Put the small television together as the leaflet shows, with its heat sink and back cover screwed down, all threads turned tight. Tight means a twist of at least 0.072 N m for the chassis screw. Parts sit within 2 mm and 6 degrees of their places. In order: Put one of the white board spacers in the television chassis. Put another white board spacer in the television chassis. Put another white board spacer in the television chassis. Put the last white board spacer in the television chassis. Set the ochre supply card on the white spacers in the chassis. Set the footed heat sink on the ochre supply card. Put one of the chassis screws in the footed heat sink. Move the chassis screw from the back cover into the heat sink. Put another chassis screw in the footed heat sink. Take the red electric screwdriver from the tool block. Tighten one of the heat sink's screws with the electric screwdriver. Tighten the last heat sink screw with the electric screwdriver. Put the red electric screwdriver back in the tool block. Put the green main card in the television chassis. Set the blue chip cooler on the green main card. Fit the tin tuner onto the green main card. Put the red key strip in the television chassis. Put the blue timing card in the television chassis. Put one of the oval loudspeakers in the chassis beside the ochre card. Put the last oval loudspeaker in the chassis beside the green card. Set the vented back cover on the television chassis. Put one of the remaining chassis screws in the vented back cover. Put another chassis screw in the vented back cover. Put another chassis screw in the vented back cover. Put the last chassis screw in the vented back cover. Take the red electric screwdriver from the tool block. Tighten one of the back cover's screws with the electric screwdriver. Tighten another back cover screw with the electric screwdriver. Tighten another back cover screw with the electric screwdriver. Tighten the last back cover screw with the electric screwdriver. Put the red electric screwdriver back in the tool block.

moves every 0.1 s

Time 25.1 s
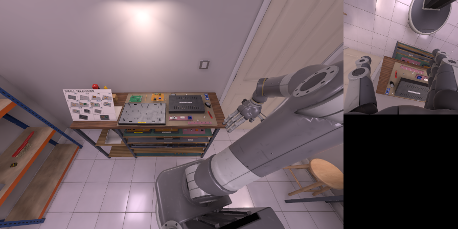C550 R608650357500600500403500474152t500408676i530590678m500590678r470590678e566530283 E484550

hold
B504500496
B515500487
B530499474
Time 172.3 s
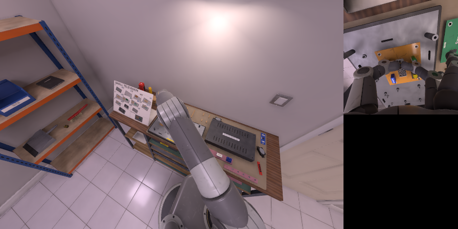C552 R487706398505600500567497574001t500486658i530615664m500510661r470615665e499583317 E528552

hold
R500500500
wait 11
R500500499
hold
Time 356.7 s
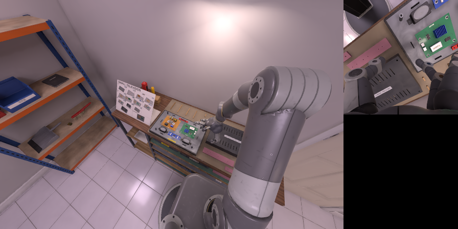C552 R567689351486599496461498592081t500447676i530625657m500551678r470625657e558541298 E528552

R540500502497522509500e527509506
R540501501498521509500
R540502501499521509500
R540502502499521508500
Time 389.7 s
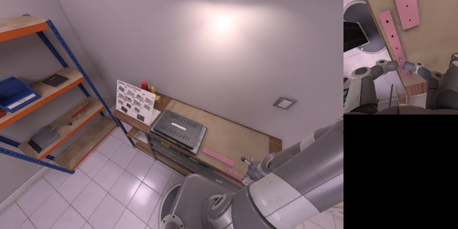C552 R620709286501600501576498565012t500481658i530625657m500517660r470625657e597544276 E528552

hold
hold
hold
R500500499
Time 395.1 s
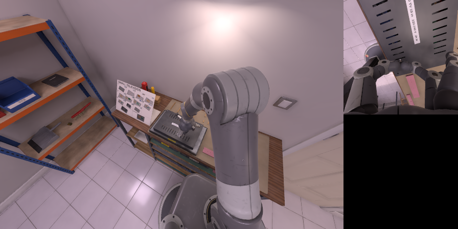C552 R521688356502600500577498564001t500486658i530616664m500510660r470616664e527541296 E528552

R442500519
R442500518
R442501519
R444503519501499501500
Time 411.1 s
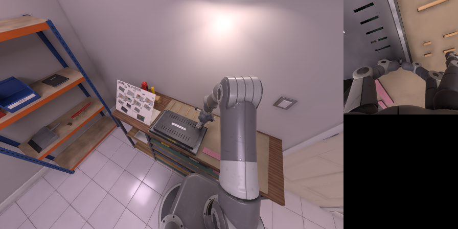C552 R563701380502600501576498565005t500484658i530615664m500512660r470615664e548558316 E528552

Ri500504497m500505500r500504497
Ri500507495r500507495
Rt500499500i500508494r500507494
Rr500505496
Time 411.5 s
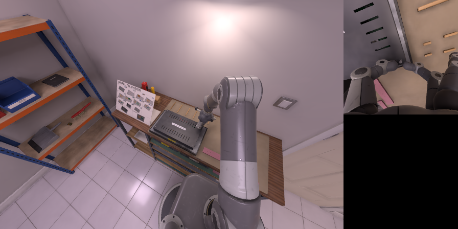C552 R563701380502600501576498565012t500481658i530622659m500516660r470622660e548558316 E528552

Ri500503497r500502498
Rr500505496
Rr500503497
hold
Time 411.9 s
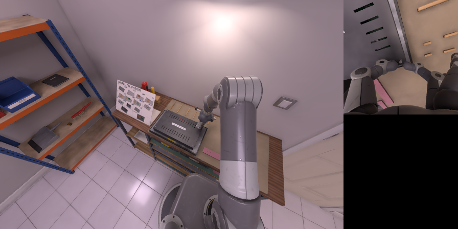C552 R563701380502600501576498565012t500481658i530624657m500516660r470624658e548558316 E528552

R500498499
R500497499
R500497500
R500497500
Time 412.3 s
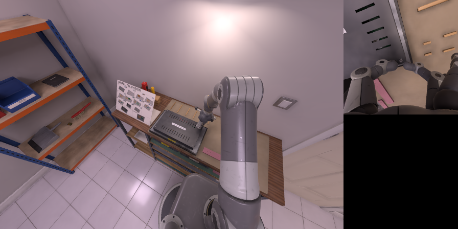C552 R563700380502600501576498565012t500481658i530624657m500516660r470624657e547557315 E528552

hold
hold
hold
R504491496
R508482489
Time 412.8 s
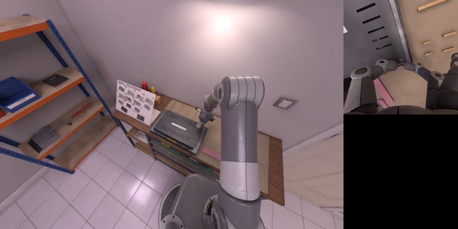C552 R563698379502600501576498565012t500481658i530624657m500516660r470624657e548555314 E528552

R517481477
R526487465
R532491457
R534493453
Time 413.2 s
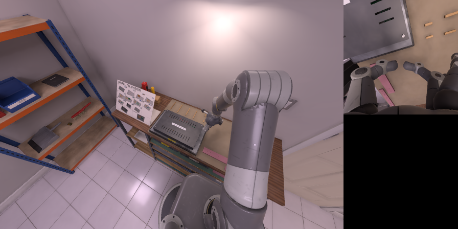C552 R572692368502600501576498565012t500481658i530624657m500516660r470624657e553546305 E528552

R535495451
R536497450
R536499451
R536499451
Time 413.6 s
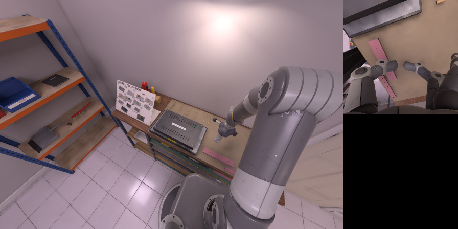C552 R589690343501600502576498565012t500481658i530624657m500516660r470624657e562539294 E528552

R536499451
R536500451
R536501451
R536501451
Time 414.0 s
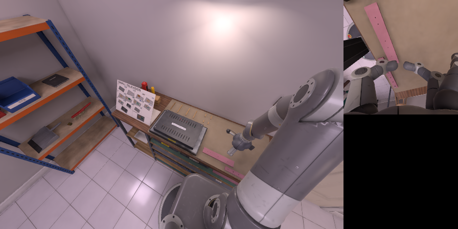C552 R605690321501600502576498565012t500481658i530624657m500516660r470624657e572535284 E528552

R535504451
R535508451
R534514452
R533518455
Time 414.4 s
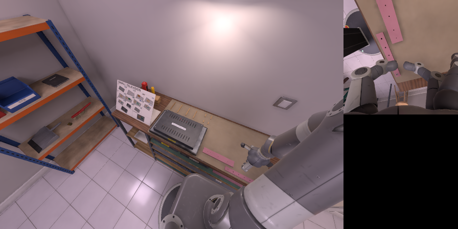C552 R620694300501600501576498565012t500481658i530624657m500516660r470624657e584536275 E528552

R531521459
R527522463
R522522469
R518521475
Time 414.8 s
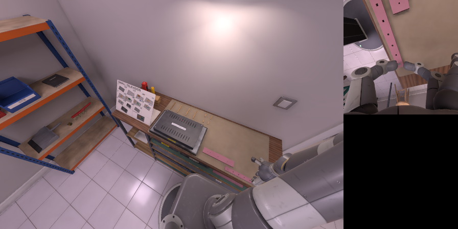C552 R632704283501600501576499565012t500481658i530624657m500516660r470624657e599542269 E528552

R514518481
R510513485
R505507492
hold
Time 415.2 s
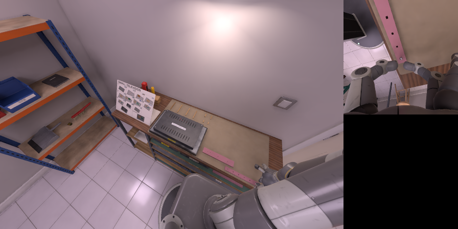C552 R637710276501600501576498565012t500481658i530624657m500516660r470624657e607547266 E528552

hold
hold
hold
hold
hold
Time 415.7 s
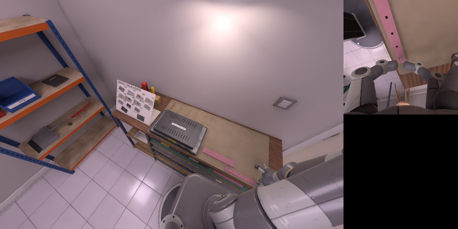C552 R637710276502600501576498565012t500481658i530624657m500516660r470624657e607547266 E528552

R501505499
R503510499
R503511499
R501510500
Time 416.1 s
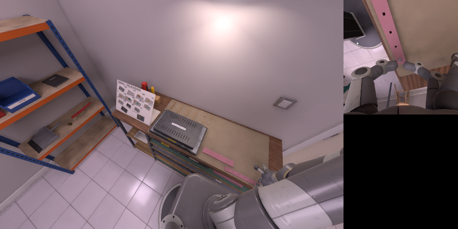C552 R637714276501600501576498565012t500481658i530624657m500516660r470624657e609549266 E528552

R500508500
R500506500
hold
hold
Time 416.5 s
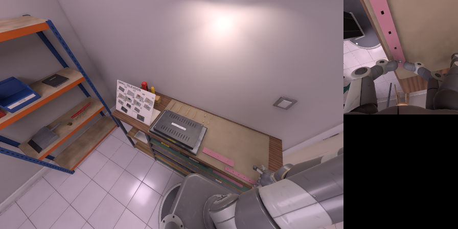C552 R638716276501600501576498565012t500481658i530624657m500516660r470624657e611551267 E528552

hold
R500500500t500505500m500495500
hold
Rt500505500m500495500
Rt500504500m500495500
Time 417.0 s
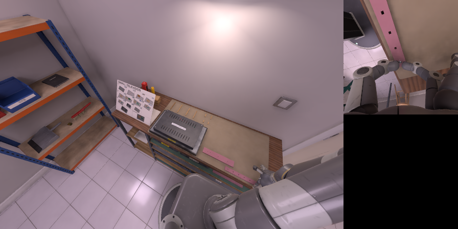C552 R638716276502600501576498565004t500485658i530624657m500512660r470624657e611551267 E528552

Rt500504500m500495500
Rt500504500m500495500
Rt500500499i500498502m500498498r500498502
Ri500497503r500495504
